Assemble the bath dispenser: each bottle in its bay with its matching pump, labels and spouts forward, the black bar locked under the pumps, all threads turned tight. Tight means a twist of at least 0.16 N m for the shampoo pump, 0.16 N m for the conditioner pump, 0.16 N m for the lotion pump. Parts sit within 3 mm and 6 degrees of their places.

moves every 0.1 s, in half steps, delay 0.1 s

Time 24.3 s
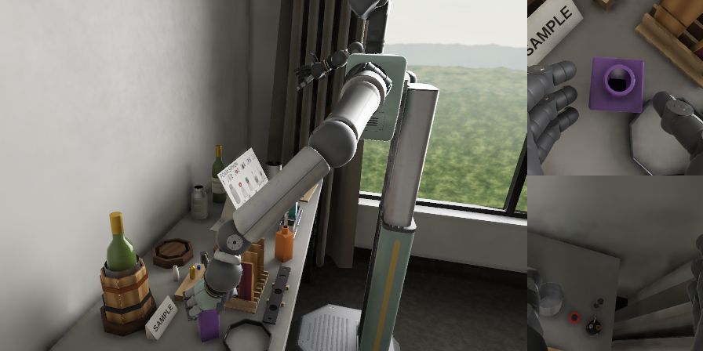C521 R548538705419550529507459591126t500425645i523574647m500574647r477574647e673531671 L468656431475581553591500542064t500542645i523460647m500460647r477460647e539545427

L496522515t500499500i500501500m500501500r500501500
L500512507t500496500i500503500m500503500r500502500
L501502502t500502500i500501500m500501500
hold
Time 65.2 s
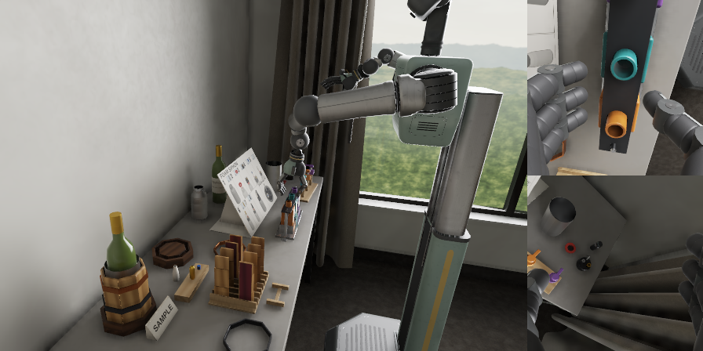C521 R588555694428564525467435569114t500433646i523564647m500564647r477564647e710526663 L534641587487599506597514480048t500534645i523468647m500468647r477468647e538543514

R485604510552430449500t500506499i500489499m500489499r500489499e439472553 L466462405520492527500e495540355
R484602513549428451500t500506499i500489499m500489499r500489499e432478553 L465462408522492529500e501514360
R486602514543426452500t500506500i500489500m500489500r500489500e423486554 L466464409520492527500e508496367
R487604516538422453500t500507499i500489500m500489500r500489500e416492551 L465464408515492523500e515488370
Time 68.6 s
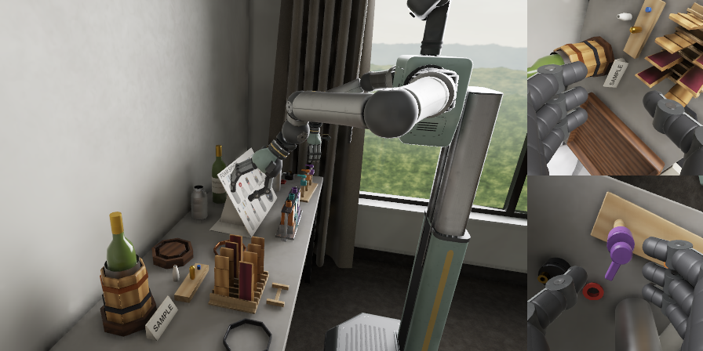C521 R575643706500600500516500401047t500467645i523531646m500531646r477531646e637534688 L489596484438578498577562512048t500534645i523468647m500468647r477468647e565526419

R502542496t500501500
R501550497t500503500i500499500m500499500r500499500
R501550497t500500501
R503542498t500499500
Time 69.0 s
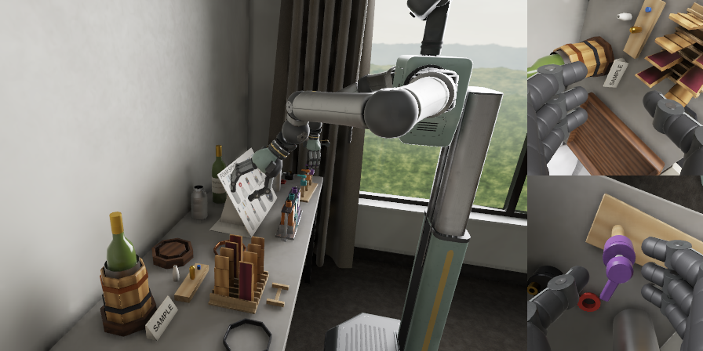C521 R575652705500600500517500401045t500468645i523531646m500531646r477531646e634538688 L489596484438578498577562512048t500534645i523468647m500468647r477468647e565526419

R502532499t500499500
R502520499
R501510497
hold
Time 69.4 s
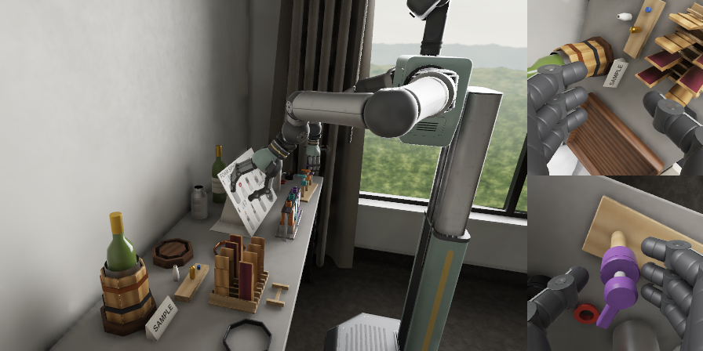C521 R575659705500600500517500401045t500468645i523530646m500530646r477530646e631542686 L489596484438578498577562512048t500534645i523468647m500468647r477468647e565526419

R502498499
hold
R502498499
Rt500502500i500498500m500498500r500498500
Rt500505500i500495500m500495500r500495500
Rt500509500i500492500m500492500r500492500
Rt500511500i500490500m500490500r500490500
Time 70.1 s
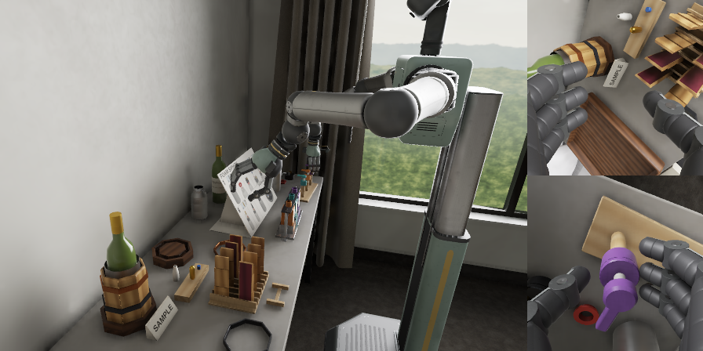C521 R575659705500600500517500401040t500470645i523528646m500528646r477528646e631542686 L489596484438578498577562512048t500534645i523468647m500468647r477468647e565526419

Rt500501500i500501500m500499500r500501500
Rt500504498i500500499m500499499r500500499
Rt500509496i500498499m500496498r500498499
Rt500515494i500494498m500493497r500494498
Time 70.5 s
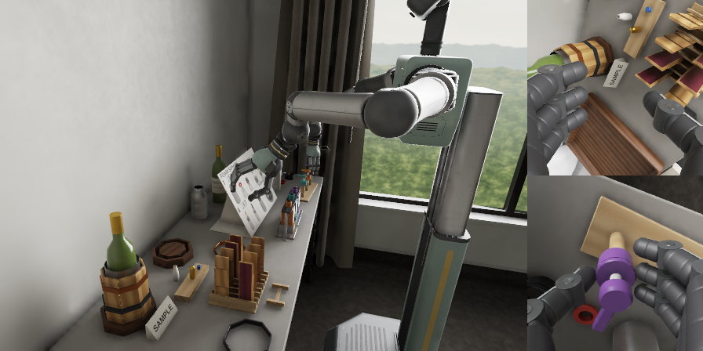C521 R575659705500600500517500401032t500475645i523524646m500525647r477524646e631542686 L489596484438578498577562512048t500534645i523468647m500468647r477468647e565526419

Rt500512496m500492498
R502490499t500512496i500493498m500487497r500493498
R502478499t500510497i500495499m500485497r500495499
R502458499t500510497
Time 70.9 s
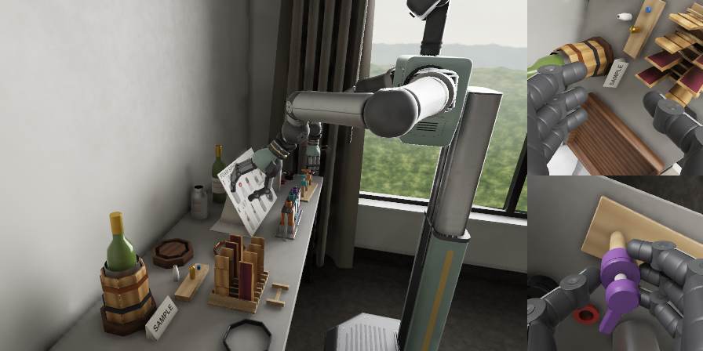C521 R575658705500600500517500401029t500481643i523517644m500527646r477517644e632542686 L489596485438578498577562512048t500534645i523468647m500468647r477468647e565526419

R503438498t500510497i500497500m500483496r500497500
R502420496500498500500
R501414494500496500500t500511497
R496418483500482500500i500498500m500483496r500499500
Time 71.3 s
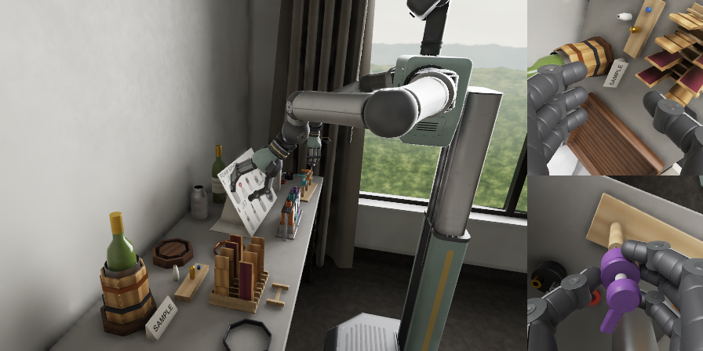C521 R575644705500600500518500402028t500481643i523514644m500527647r477514644e636536688 L489596484438578498577562512048t500534645i523468647m500468647r477468647e565526419

R490426463500464500500
R480440437499438498500t500512496i500498500m500481495r500498500
R473454415499416498500e478484500
R467464400500402500500
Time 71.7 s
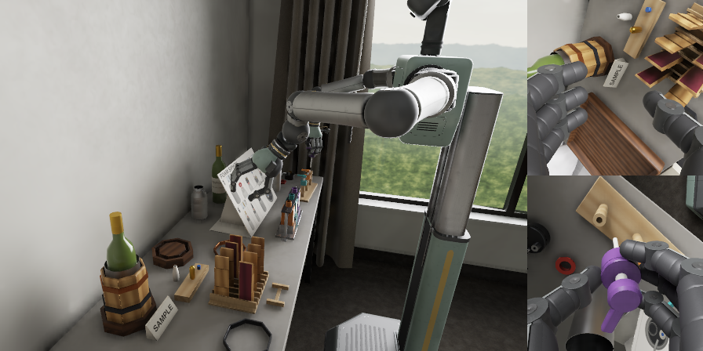C521 R572630695500600500550500414028t500481644i523513644m500527647r477513644e640531689 L489596484438578498577562512048t500534645i523468647m500468647r477468647e565526419

R467468392500394500500t500513496i500498499m500480494
R465476389500392500500
R465484389500392500500 L503498498
R465492389500394500500e431492486
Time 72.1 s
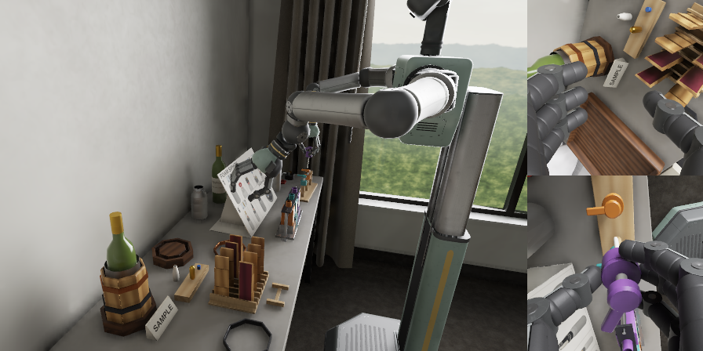C521 R564624672500600500597500475028t500481644i523512644m500527647r477512644e633529688 L489596484438578498577562512048t500534645i523468647m500468647r477468647e565526419

R465496389500394500500e419488479
R464496392500394500500e413478474
R465498389499394498500e410482466
R466498391500394500500e409490460
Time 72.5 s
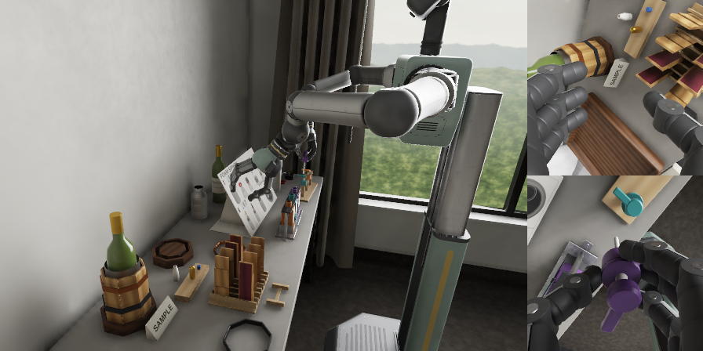C521 R556623649500600500586500552028t500481644i523512644m500527647r477512644e617527684 L489596484438578498577562512048t500534645i523468647m500468647r477468647e565526419

R468500390498394501500e410494454
R467498392498394501500t500512496i500499500m500479494
R465494393498396501500
R473498405500410500500
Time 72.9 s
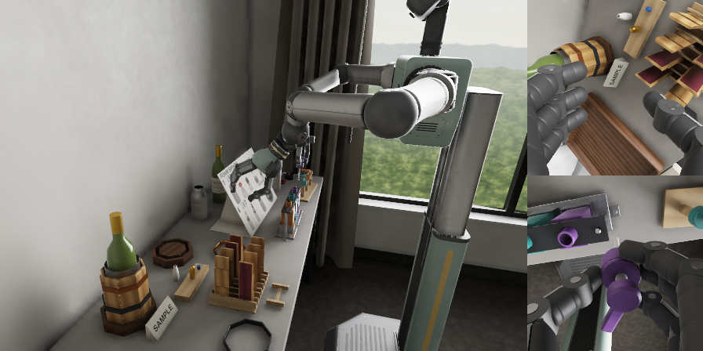C521 R548623625500600499523501597028t500481644i523512644m500527647r477512644e599525675 L489596484438578498577562512048t500534645i523468647m500468647r477468647e565526419

R478498423500426500500
R485498448498448501500
R493498476498474501500t500511496m500480494
R500498493498490501500
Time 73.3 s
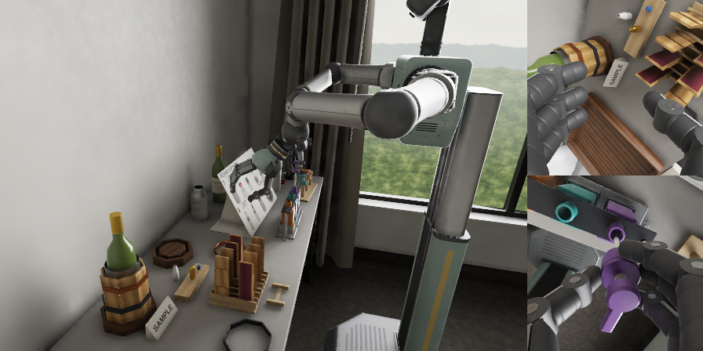C521 R544623610501600499475501597028t500481644i523512644m500526647r477512644e586524665 L489597484438578498577562512048t500534645i523468647m500468647r477468647e565526419

Ri500500501
hold
hold
R503500501
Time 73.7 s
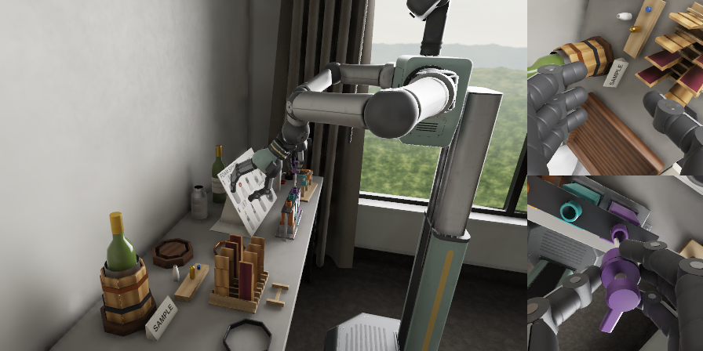C521 R544623610500600499472501596028t500481644i523512645m500526647r477512644e585524664 L489596484438578498577562512048t500534645i523468647m500468647r477468647e566526419

Rt500510497i500500499m500482495r500501500
R504500502t500509497
R505500504m500481495
hold
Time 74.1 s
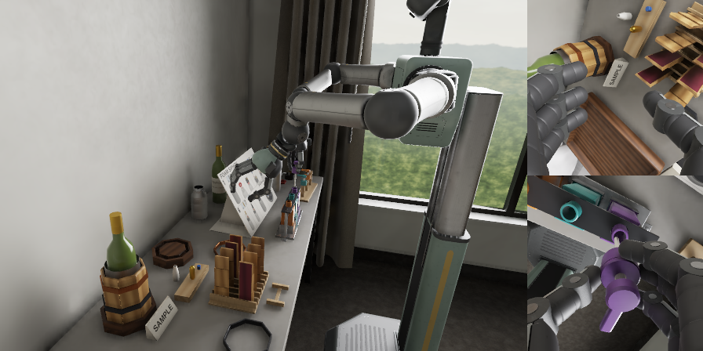C521 R544623610500600499473501596028t500480645i523512644m500526647r477512644e585524664 L489596484438578498577562512048t500534645i523468647m500468647r477468647e566526419

Rt500510496
hold
hold
R500506500506504498500e483494482
R500514500511508498500t500512496i500499500m500480494r500499500e471492471
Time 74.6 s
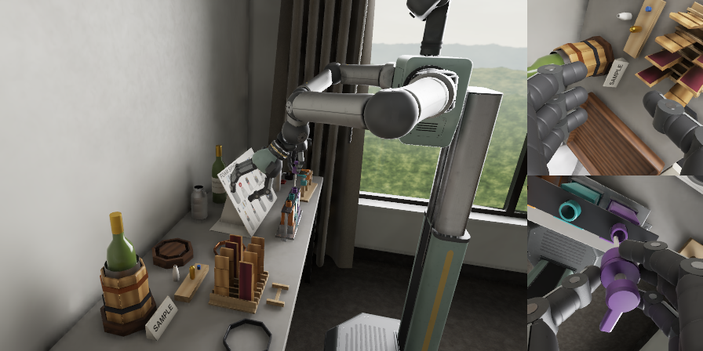C521 R544623610500600499473501596028t500480645i523512644m500526647r477513644e585524664 L489596484438578498577562512048t500534645i523468647m500468647r477468647e566526419

R500522500508508497500e475494473
R501528502e485502484
R504542499504500502500r500499500
R506554498509500503500
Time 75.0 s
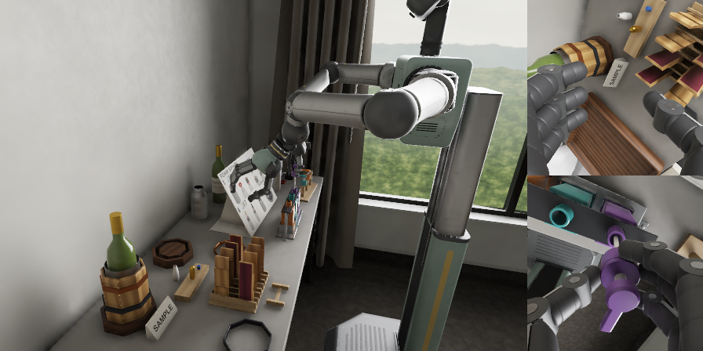C521 R543628610502600504477497597028t500480645i523512644m500526647r477512644e581523660 L489596484438578498577562512048t500534645i523468647m500468647r477468647e565526419

R505556497511500502500
R503550493509500503500
R502538496507500503500
R503526501t500511497
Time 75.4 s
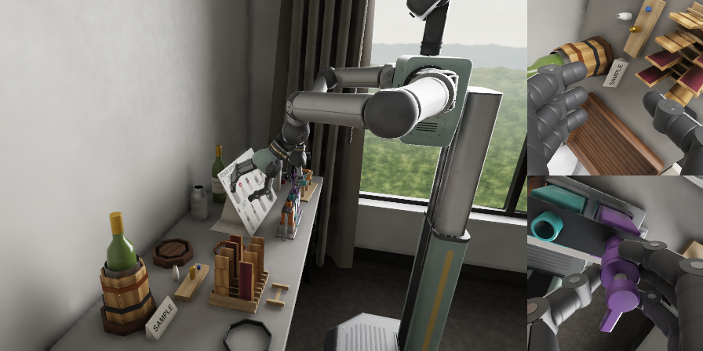C521 R544640609501599511477490597028t500480645i523512644m500526647r477512644e577530654 L489596484438578498577562512048t500534645i523468647m500468647r477468647e565526419

R502512506
R502504511
R502504511494500499500t500511496i500501500m500482494r500501500
R502508506489500498500t500510496m500483495e519516521
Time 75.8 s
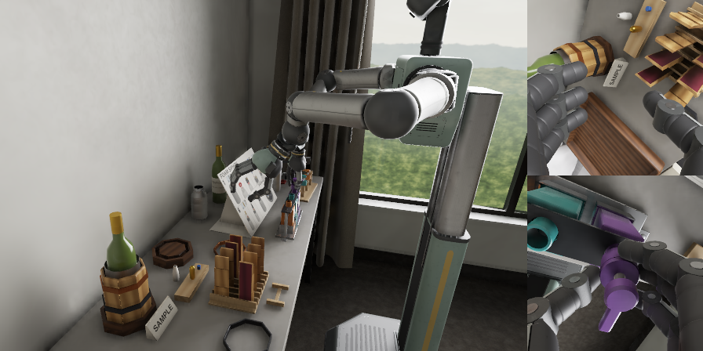C521 R544644610500599512477488597028t500480645i523512644m500526647r477512644e577532653 L489596484438578498577562512048t500534645i523468647m500468647r477468647e566526419

R502508503487500499500m500484495
R501510502490500499500t500509497m500483495
R501506502t500510497m500482494
hold
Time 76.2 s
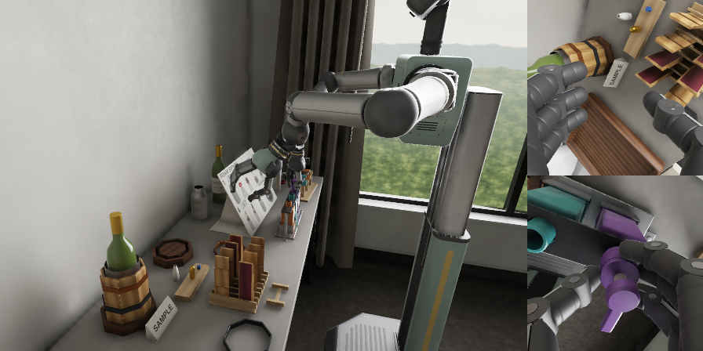C521 R543646610502600504477496597028t500480645i523512644m500526647r477512644e580534657 L489596484438578498577562512048t500534645i523468647m500468647r477468647e566525419

Rt500511496i500499500m500481494r500499500
hold
R503504501499508498500
R503504501499546498500
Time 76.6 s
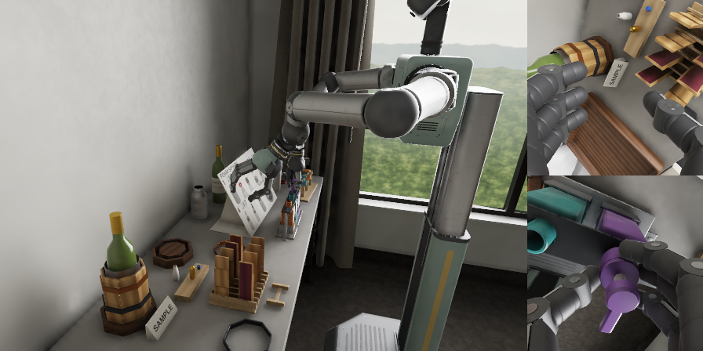C521 R543646610502600504477497597028t500480645i523512644m500526647r477512644e580534657 L489596484438578498577562512048t500534645i523468647m500468647r477468647e565526419

R502504499500588500500
R501504502500610500500t500511497
R501504502498614501500
R501504502500616500500
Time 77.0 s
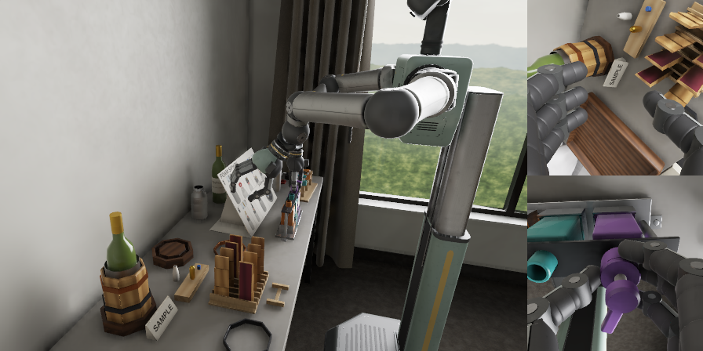C521 R543646610504600502529497596028t500480644i523512644m500526647r477512644e582538658 L489596484438578498577562512048t500534645i523468647m500468647r477468647e565526419

R502504503500614500500
R504504502500612500500
R504504502500612500500t500510497m500482495r500501500e512520507
R504504502500614500500
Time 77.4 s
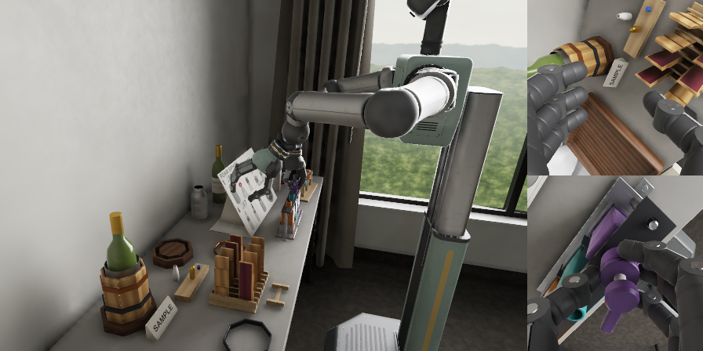C521 R542646611504600499591497542028t500480645i523512644m500526647r477512644e585544660 L489596484438578498577562512048t500534645i523468647m500468647r477468647e565526419

R505504504500616500500i500501500
R506504506499612498500t500509497e510508508
R505504504498614501500e508500509
R507504503500614500500
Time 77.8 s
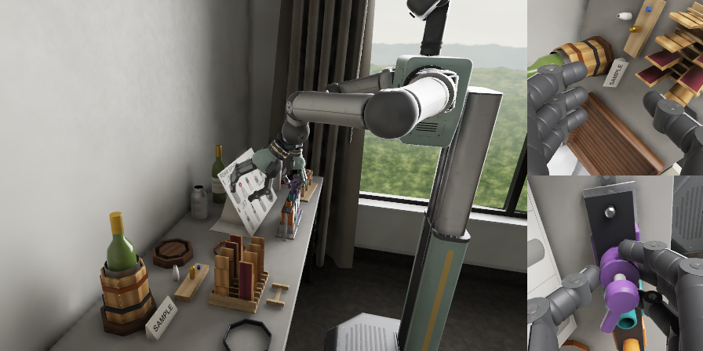C521 R542646611502600496592496460028t500480645i523512644m500526647r477512644e588546662 L489596484438578498577562512048t500534645i523468647m500468647r477468647e565526419

R507504503500616500500
R508504502500614500500t500511496m500481494e511518502
R507504500500612500500e504504502
R507504500498612501500
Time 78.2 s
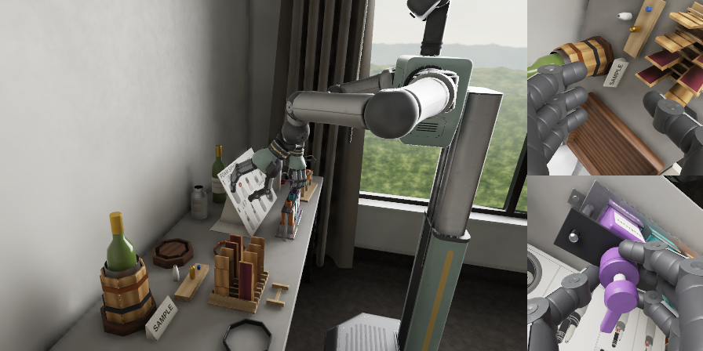C521 R543646612499600496531497405028t500480645i523512644m500525647r477512644e591549664 L489596484438578498577562512048t500534645i523468647m500468647r477468647e565526419

R507504500498614501500i500499500r500499500e504510499
R507504500499614498500t500512496e494498494
R506504498499612498500m500481494e492500491
R506504498500614500500e490498492
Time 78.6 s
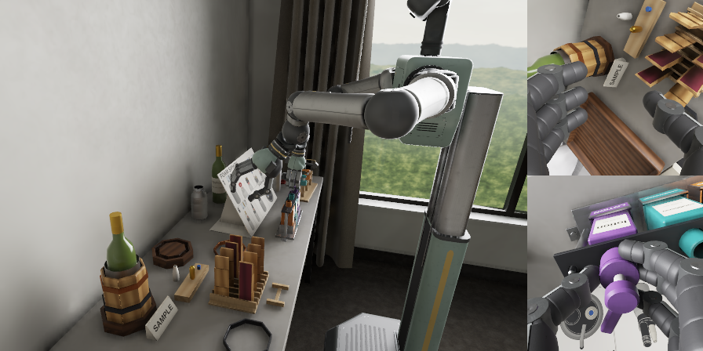C521 R543646612496600498451496413028t500480645i523512644m500525647r477512644e592549664 L489596484438578498577562512048t500534645i523468647m500468647r477468647e565526419

R506504498500612500500e487494492
R505504497500614500500e485494488
R505504497500614500500t500509498m500485496e481490486
R505504497500614500500t500503499m500495499
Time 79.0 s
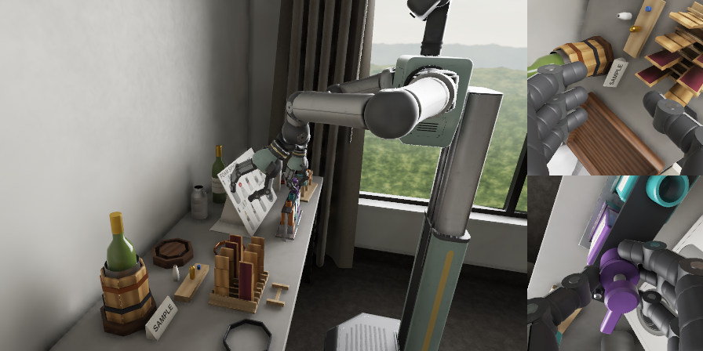C521 R544646611497600501402497479028t500480645i523512644m500525647r477512644e590548663 L489596484438578498577562512048t500534645i523468647m500468647r477468647e565526419

R503504498500604500500t500499500i500501500m500501500e491510487
R503504498500566500500r500501500
R504502499500526500500t500499500i500502500r500502500
Rt500499500i500502500m500501500
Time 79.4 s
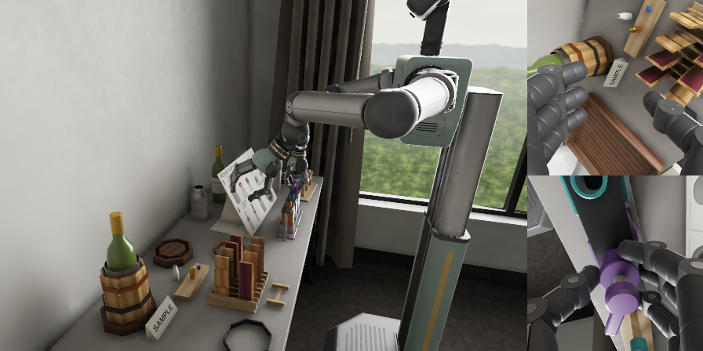C521 R544647611498600503411497546031t500479645i523512644m500527647r477512644e588548661 L489596484438578498577562512048t500534645i523468647m500468647r477468647e565526419

R504498502t500496500i500504500m500502500r500504500
Rt500493500i500511501m500506500r500510501
Rt500491500i500514502m500508500r500514502
Ri500512502m500505500r500512502
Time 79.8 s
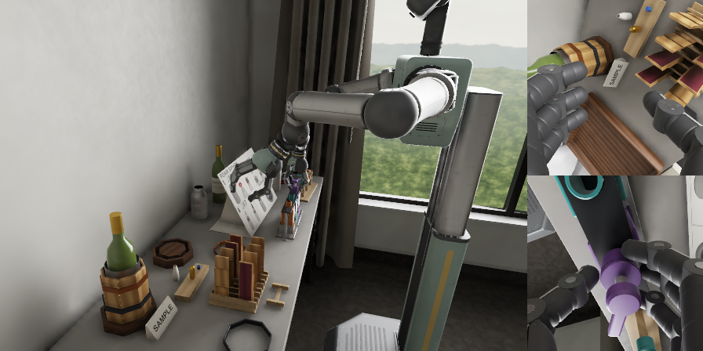C521 R544647611499600503412497548036t500476645i523516644m500530647r477516644e588549661 L489596484438578498577562512048t500534645i523468647m500468647r477468647e566526419

Ri500508501m500501499r500508501
Ri500504501r500505501
Rm500497499
R503496501m500497500
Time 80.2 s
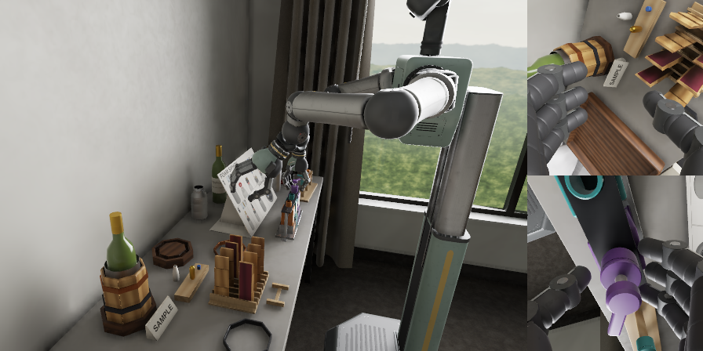C521 R544647611499600503412497548046t500469645i523528646m500533647r477528646e588549661 L489596484438578498577562512048t500534645i523468647m500468647r477468647e566526419

hold
R498484501497500499500m500498500
R495462503494500499500e492466506
R495444503494494499500m500499500e489446509
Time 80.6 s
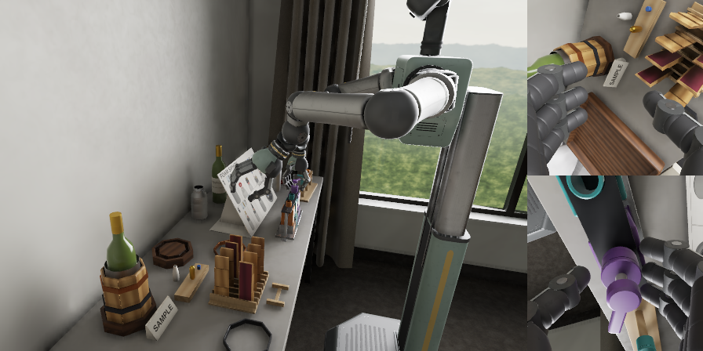C521 R544645611499600503412498548044t500469645i523529647m500531646r477529647e588548661 L489596484438578498577562512048t500534645i523468647m500468647r477468647e566526419

R499442503496486498500e487440506
R501456502499460498500e489452502
R501478502502424499500e488466496
R503492501502398499500e488476493
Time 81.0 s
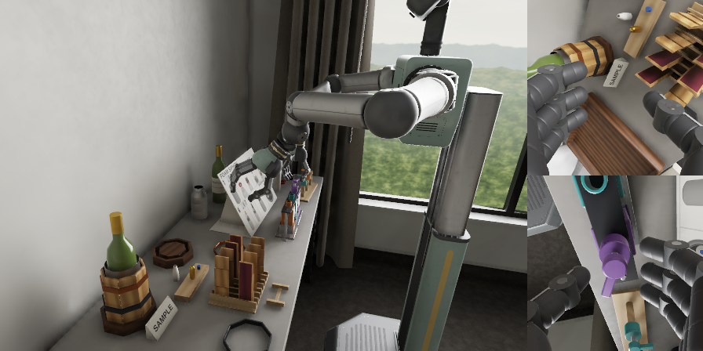C521 R543635611500600500406500535043t500469645i523529647m500530646r477529647e586536664 L489596484438578498577562512048t500534645i523468647m500468647r477468647e566526419

R503498501500390500500e492480496
R501500502500390500500
R501500502500388500500
R503498501502390499500
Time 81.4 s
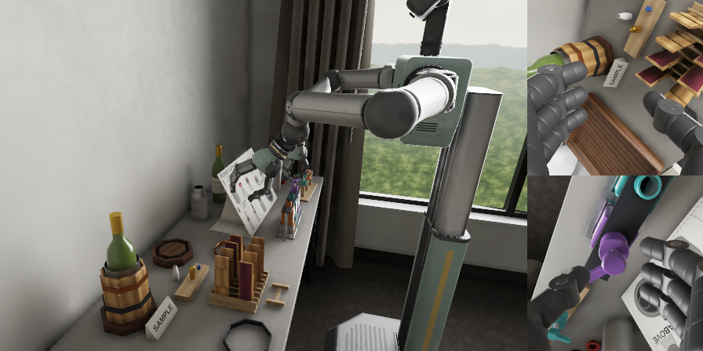C521 R543634611500600500409500459043t500469645i523529647m500530646r477529647e585532663 L489596484438578498577562512048t500534645i523468647m500468647r477468647e565526419

R503498501502392499500e489478491
R503498501500390500500
R503500501500390500500
R503500501500390500500
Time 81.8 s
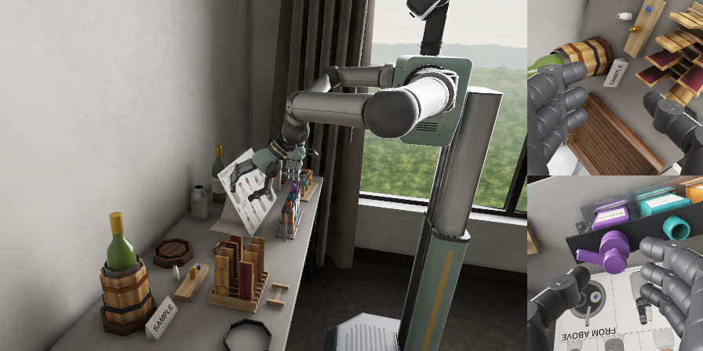C521 R543634611500600500468500405043t500469645i523529647m500530646r477529647e583527662 L489596484438578498577562512048t500534645i523468647m500468647r477468647e566526419

R501498502502390499500
R501498502502392499500
R503498501500388500500
R503498501500392500500
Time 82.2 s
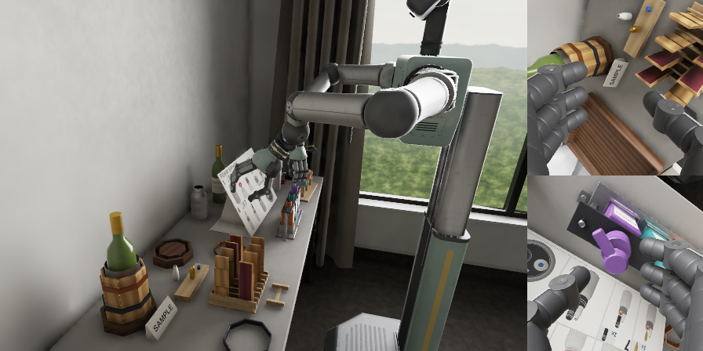C521 R543634611500600500547500412043t500469645i523529647m500530646r477529647e582524661 L489596484438578498577562512048t500534645i523468647m500468647r477468647e566526419

R503498501500392500500e491474489
R501498502502390499500
R501498502502390499500e493486493
R503500501500390500500e498502497
